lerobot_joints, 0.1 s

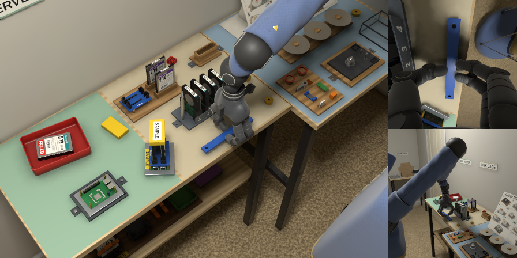R joints 131 3 -117 119 -49 25 20, 551 142 21, 0 0 -100, -100 -8 0, 14, tips 0 -21 160, 15 16 161, -15 16 160. Torso joints 443. Camera -95 732 1170, 50 -36 -79, -58 -81 0
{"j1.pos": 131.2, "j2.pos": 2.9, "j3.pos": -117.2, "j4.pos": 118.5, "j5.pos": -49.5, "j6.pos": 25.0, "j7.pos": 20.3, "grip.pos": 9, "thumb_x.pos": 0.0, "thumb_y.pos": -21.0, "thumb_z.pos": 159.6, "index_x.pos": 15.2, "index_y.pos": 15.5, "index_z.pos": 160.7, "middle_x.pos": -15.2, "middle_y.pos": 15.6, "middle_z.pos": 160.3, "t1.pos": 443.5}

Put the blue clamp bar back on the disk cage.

{"j1.pos": 134.2, "j2.pos": 4.0, "j3.pos": -115.9, "j4.pos": 118.1, "j5.pos": -50.0, "j6.pos": 28.8, "j7.pos": 19.9, "grip.pos": 0, "thumb_x.pos": 0.0, "thumb_y.pos": -12.3, "thumb_z.pos": 155.1, "index_x.pos": 15.2, "index_y.pos": 8.5, "index_z.pos": 157.4, "middle_x.pos": -15.2, "middle_y.pos": 9.5, "middle_z.pos": 157.1, "t1.pos": 444.3}
